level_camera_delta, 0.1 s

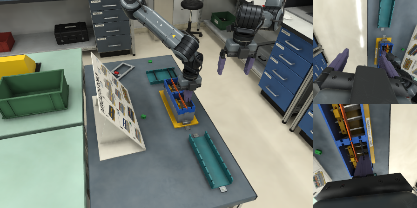R 152 678 787, 0 100 -1, 97 0 25, 2. L 301 477 720, 0 100 0, -100 0 -5, 94. Base. Camera 1631, 1 67 74, 100 -1 0

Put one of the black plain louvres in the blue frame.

R499505499501500500498 L500500501 B500500500
